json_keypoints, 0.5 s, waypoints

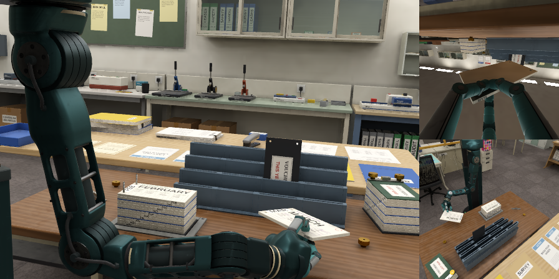R 441 -340 97, 99 13 0, -11 86 49, 2, tips 0 -6 151, 6 3 151, -13 7 152. Base. Camera -365 -680 461, 79 58 -19, 60 -80 4
{"arm": {"points": [321.7, -355.6, 96.9, 442.0, -349.5, 91.8, 439.5, -330.9, 102.5], "thumb": [0.0, -6.0, 150.8], "index": [5.5, 3.2, 151.1], "middle": [-12.9, 7.4, 151.5]}, "base": [0.0, 0.0, 0.000]}

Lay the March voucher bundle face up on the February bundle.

{"arm": {"points": [329.5, -253.6, 149.1, 446.0, -219.5, 142.9, 431.4, -188.5, 161.3], "thumb": [0.0, 13.6, 137.9], "index": [-20.4, -11.7, 129.2], "middle": [13.9, -8.5, 131.6]}, "base": [-0.1, 0.0, 0.000]}
